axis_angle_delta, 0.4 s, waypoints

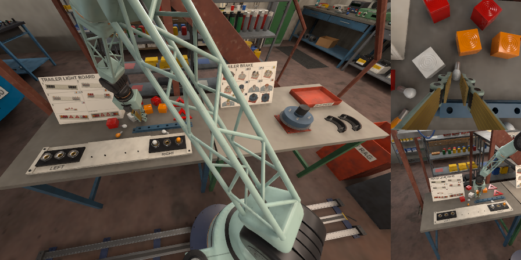R 733 466 36, 25 -4 -97, -11 -99 1, 24. Base. Camera 56 199 675, 63 -10 -77, -15 -99 0

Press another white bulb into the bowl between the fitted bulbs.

position: -5.8 -3.9 3.3; rotation: -0.58 0.35 0.73 28.6; gripper: 1.5
base: 0.0 0.0 0.0
